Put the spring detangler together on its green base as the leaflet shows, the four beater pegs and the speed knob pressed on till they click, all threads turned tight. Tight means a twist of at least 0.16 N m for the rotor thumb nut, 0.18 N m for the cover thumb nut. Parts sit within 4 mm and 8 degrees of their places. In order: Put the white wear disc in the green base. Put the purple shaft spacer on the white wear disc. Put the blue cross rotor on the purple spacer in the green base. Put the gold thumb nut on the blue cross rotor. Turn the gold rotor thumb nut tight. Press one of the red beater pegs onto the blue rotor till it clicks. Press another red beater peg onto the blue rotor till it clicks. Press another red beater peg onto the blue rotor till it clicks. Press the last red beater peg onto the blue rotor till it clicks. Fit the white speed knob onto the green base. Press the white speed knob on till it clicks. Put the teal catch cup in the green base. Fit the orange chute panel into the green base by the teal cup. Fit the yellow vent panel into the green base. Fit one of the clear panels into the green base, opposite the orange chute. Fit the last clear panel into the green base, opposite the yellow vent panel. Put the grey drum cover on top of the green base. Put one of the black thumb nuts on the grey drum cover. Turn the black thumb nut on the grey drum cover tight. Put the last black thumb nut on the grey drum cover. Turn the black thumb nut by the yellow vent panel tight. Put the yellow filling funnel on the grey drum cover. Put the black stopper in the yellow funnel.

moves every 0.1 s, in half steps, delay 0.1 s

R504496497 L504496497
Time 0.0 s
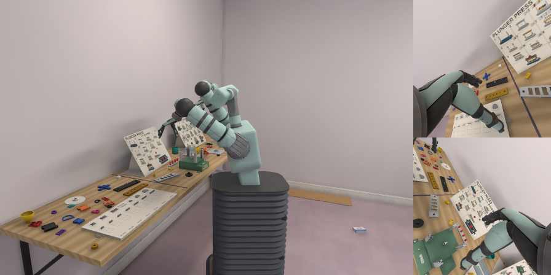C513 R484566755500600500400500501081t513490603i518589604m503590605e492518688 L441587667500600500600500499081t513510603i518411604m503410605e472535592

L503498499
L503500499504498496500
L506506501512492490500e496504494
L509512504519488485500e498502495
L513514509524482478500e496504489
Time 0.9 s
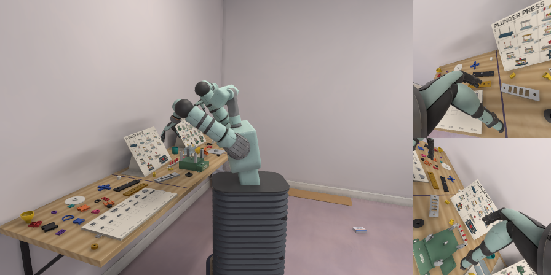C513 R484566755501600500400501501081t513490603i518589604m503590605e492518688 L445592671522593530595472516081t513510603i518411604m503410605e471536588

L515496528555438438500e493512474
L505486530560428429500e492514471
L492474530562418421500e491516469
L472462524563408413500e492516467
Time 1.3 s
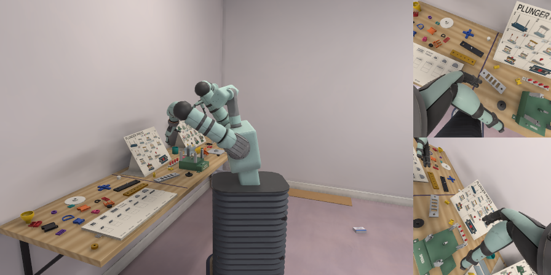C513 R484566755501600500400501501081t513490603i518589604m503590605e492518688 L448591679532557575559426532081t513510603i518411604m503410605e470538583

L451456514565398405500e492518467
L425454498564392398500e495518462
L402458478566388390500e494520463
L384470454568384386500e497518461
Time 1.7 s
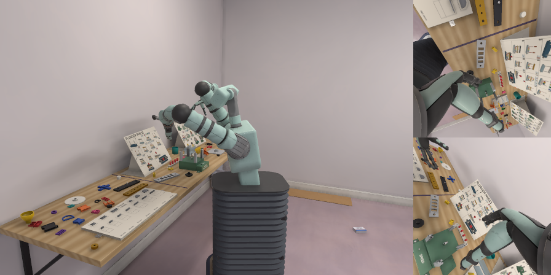C513 R484566755501600500400501501081t513490603i518589604m503590605e492518688 L436581684483505598477403501081t513510603i518411604m503410605e469540576

L375486429570384385500e498518463
L371506405572384386500
L377526383573382389500
L394546367575382394500e501518467
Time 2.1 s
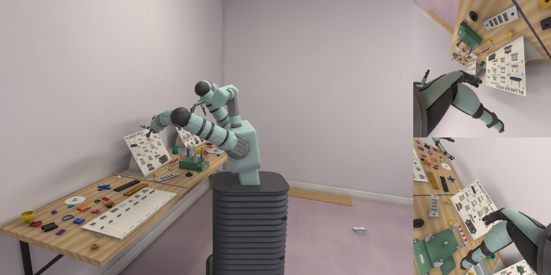C513 R484566755501600500400501501081t513490603i518589604m503590605e492517688 L406578668415512551448465422081t513510603i518411604m503410605e469544568

L414562354575384403500
L438570351572386413500
L462578352565388423500e504512475
L484580361558392433500e505506480
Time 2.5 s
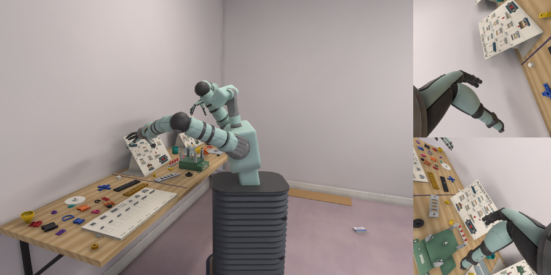C513 R484566754501600500400501501081t513490603i518589604m503590605e492517688 L386596632431572494542533415081t513510603i518411604m503410605e470548559

L503576372551398443500e504512479
L518572386543406450500e501512485
L527564400534414459500
L533552416526426466500
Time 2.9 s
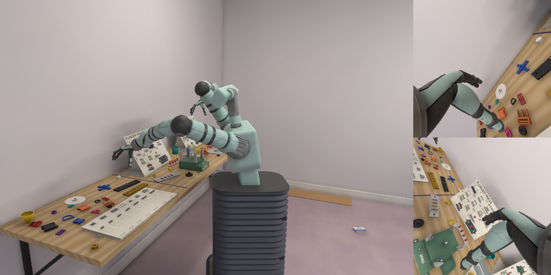C513 R484566754501600500400501501081t513490603i518589604m503590605e492517688 L387612608470595490593526473081t513510603i518411604m503410605e471550555

L534542432519438471500
L530532448513450478500
L525522463510462485500
L518512478505476489500
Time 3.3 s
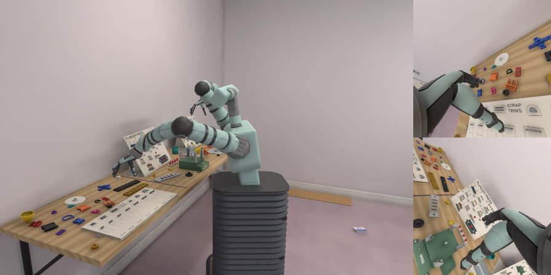C513 R484566754501600500400501501081t513490603i518589604m503590605e492517688 L395622592495600498597505523081t513510603i518411604m503410605e472551552

L510502489
L504498497
L502496501500498500500
hold
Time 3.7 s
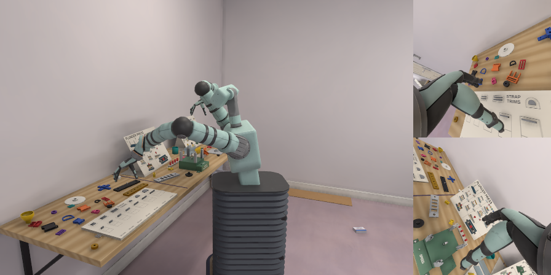C513 R484566754501600500400501501081t513490603i518589604m503590605e492517688 L397624589500600500594500533081t513510603i518411604m503410605e472551551

hold
Lm500501500
Li498500500m500513500
Li497500500m500540488
Li496500500m501547471
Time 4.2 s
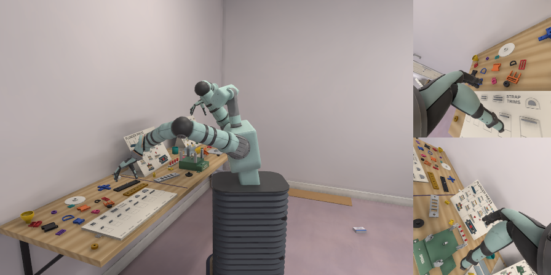C513 R484566754501600500400501501081t513490603i518589604m503590605e492517688 L397624589500600500594500534081t513510603i517411604m503418605e472551552

Li497500500m502537460
Li498500500m502517468
hold
hold
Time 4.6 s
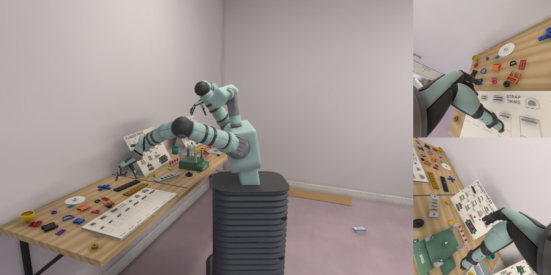C513 R484566754501600500400501501081t513490603i518589604m503590605e492517688 L397624589500600500594500534061t513510603i513411604m505463566e472551552

hold
B502503496
B509510485
B519520469
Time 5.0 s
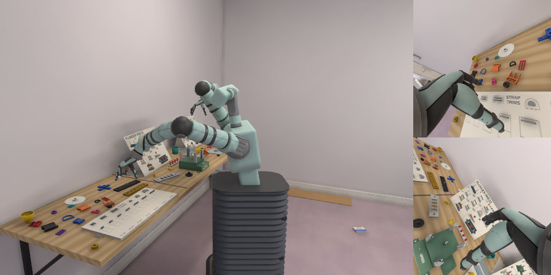C513 R485566755500600500400500502081t513490603i518589604m503590605e492517688 L396624590500600500594500533061t513510603i513411604m505464563e471551552

B528529454
B536536442
B541540435
B542542432
